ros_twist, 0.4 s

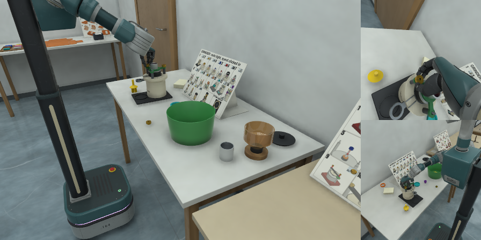R 456 110 939, -1 -2 -100, 84 54 -2, 18, tips 15 31 123, 24 64 125, 6 64 124, -10 43 56, -22 42 51. Base. Camera 29 -1288 1333, 36 80 -48, 90 -43 -4

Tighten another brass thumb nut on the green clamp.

twist: {linear: {x: 0.001, y: 0.003, z: 0.001}, angular: {x: -0.01, y: -0.04, z: -1.80}}
gripper: {position: 0.003}
thumb: {thumb_x: 0.000, thumb_y: 0.000, thumb_z: 0.000}
index: {index_x: 0.000, index_y: 0.000, index_z: 0.000}
middle: {middle_x: 0.000, middle_y: 0.003, middle_z: 0.001}
ring: {ring_x: 0.000, ring_y: 0.000, ring_z: 0.000}
little: {little_x: 0.000, little_y: 0.000, little_z: 0.000}
cmd_vel: {linear: {x: 0.000, y: 0.000}, angular: {z: 0.000}}
